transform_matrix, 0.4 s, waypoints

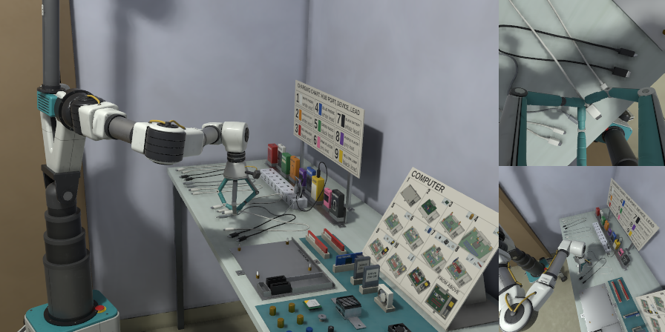R 434 -447 25, 1 0 -100, -98 20 -1, 2, tips 0 -1 167, 10 6 168, -9 4 167. Base. Camera -619 -1906 796, 57 76 -31, 80 -60 1
matrix: -0.199 -0.980 0.009 0.434 -0.980 0.199 -0.003 -0.447 0.002 -0.009 -1.000 0.025; gripper: 0.002; thumb: 0.000 -0.001 0.167; index: 0.010 0.006 0.168; middle: -0.009 0.004 0.167
base: 0.000 0.000 0.000

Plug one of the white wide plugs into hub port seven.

matrix: -0.183 -0.954 0.236 0.501 -0.980 0.159 -0.115 -0.434 0.073 -0.253 -0.965 0.079; gripper: 0.000; thumb: 0.000 0.001 0.166; index: 0.006 0.003 0.166; middle: -0.007 0.004 0.166
